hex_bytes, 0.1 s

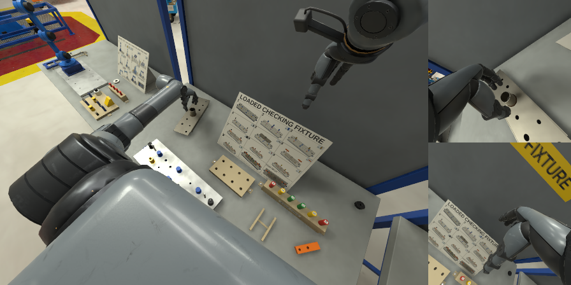R 243 240 314, 0 100 0, 55 0 83, 96, tips 17 -13 122, 29 106 123, 6 107 125, -18 107 121. L -135 617 661, 0 100 0, -57 0 -82, 54, tips 17 -12 123, 27 -82 124, 6 -82 125, -13 -40 66. Base. Camera 728, 0 83 55, 100 0 0

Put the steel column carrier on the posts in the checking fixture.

8008008008008008000008008008008008008008008008008008008007E87CF8468068077E3702800800800800800800800800800800800800800800800
